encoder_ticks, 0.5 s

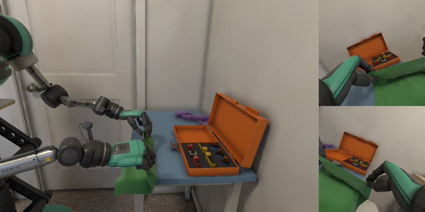R joints 15 29 -20 96 20 -25 29, 606 -179 845, 49 33 -81, 86 -2 51, 0, tips 14 38 126, 25 49 125, 7 51 127, -10 43 56, -22 41 51. L joints 27 15 -40 89 -18 -36 63, 613 15 842, 50 -30 -81, -86 -3 -52, 0, tips 14 -38 126, 25 -49 125, 6 -52 127, -10 -43 56, -22 -42 51. Torso joints 272. Base. Camera 584 -630 1175, 11 94 -31, 99 -11 3
2223,2380,1823,3141,2278,1761,2380,0,14,38,126,25,49,125,7,51,127,-10,43,56,-22,41,51,2351,2219,1593,3065,1842,1639,2761,0,14,-38,126,25,-49,125,6,-52,127,-10,-43,56,-22,-42,51,272,0,0,2048

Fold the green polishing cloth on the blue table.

2105,2337,1874,3181,2189,1862,2370,0,16,54,121,22,43,123,6,44,123,-10,42,56,-21,41,51,2243,2201,1637,3098,1672,1726,2822,0,16,-53,121,22,-42,123,5,-43,122,-11,-43,56,-22,-42,51,272,0,0,2048
